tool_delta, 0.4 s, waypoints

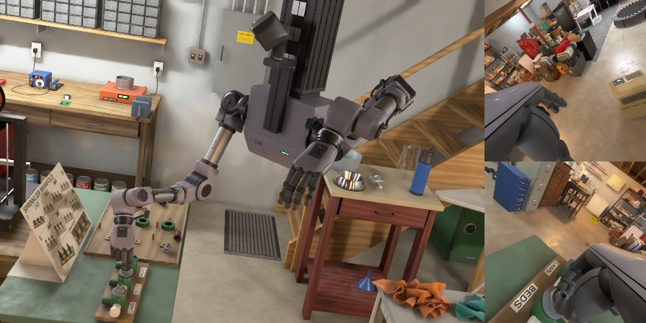R -231 1040 1579, 6 100 -4, 19 -5 -98, 10, tips 14 34 124, 21 59 125, 5 59 125, -12 43 55, -28 40 51. L 220 514 1174, 0 100 0, 63 0 78, 96, tips 15 12 123, 26 -105 124, 5 -106 125, -16 -106 122, -40 -102 103. Base. Camera 1148, 6 36 93, 99 -16 0

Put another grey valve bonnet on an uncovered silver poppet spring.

R500500505500500500501t501499500i500501500m500501500r500499501l500499500 B500500500
